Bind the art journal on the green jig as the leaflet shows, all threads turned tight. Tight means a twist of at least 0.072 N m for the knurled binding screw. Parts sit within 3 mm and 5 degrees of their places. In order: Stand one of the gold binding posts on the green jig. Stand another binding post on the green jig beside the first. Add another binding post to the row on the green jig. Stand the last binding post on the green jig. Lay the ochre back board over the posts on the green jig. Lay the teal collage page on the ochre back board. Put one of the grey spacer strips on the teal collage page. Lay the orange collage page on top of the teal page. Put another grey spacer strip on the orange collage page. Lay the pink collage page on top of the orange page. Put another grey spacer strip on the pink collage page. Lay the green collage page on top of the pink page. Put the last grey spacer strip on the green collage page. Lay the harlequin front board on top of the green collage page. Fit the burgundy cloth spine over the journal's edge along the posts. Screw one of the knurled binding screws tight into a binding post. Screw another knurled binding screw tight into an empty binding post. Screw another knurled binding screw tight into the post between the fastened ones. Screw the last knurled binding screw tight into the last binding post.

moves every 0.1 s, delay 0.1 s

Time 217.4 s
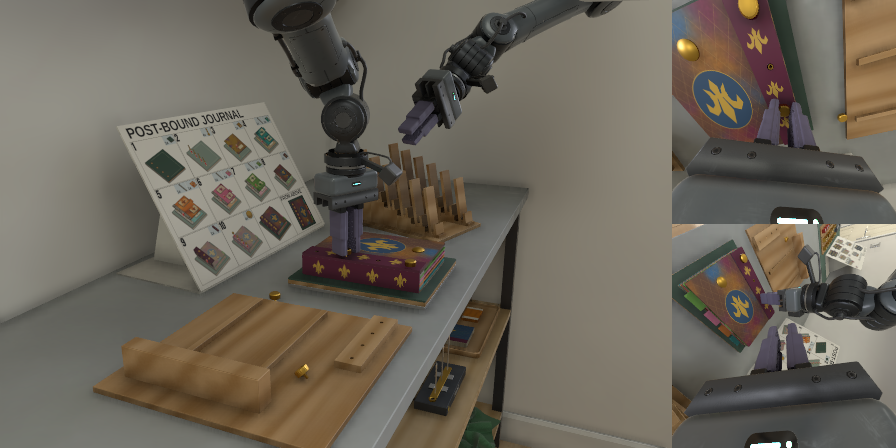C517 R528536512441554440465416459013e633471584 L502579484500600500417500444017e485479419

L500501500500554500500
L500501500500555500500e497482510
L500501500500555500500
L500501500500555500500
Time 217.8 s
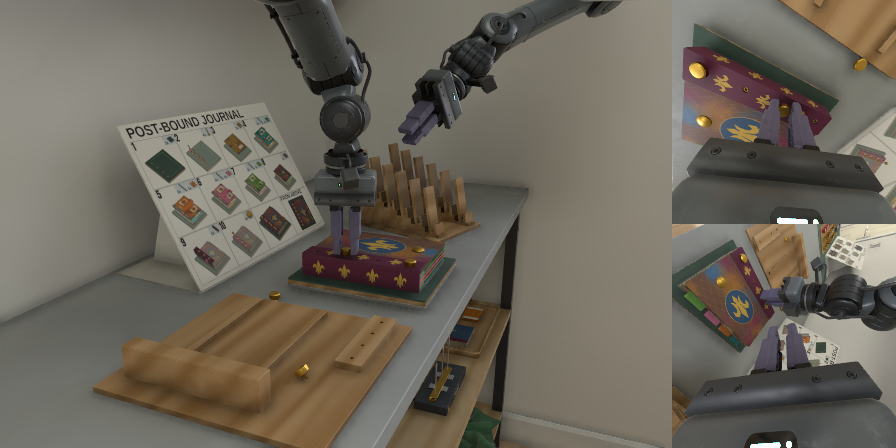C517 R528536512441554440465416459013e633471584 L502579484500600500406501534017e483470424

L500501500501554500500e499481512
L500501500501554500500
L500501500500555501500e501489509
L500501500500555501500e501495505
